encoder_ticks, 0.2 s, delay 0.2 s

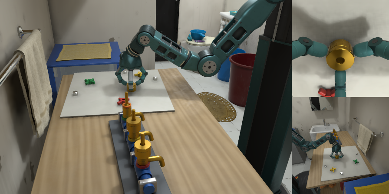R joints 33 29 93 -18 -85 -157, 481 -298 24, 0 -1 -100, -49 87 -1, 42, tips 0 -29 136, 25 15 136, -26 15 136. Torso joints 634. Base. Camera 968 602 504, -47 -75 -46, -85 53 0
2419,2374,3108,1845,1079,265,42,0,-29,136,25,15,136,-26,15,136,634,0,0,2048

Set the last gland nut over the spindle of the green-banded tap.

2419,2366,3100,1845,1096,270,21,0,-26,136,20,12,136,-20,12,136,634,0,0,2048
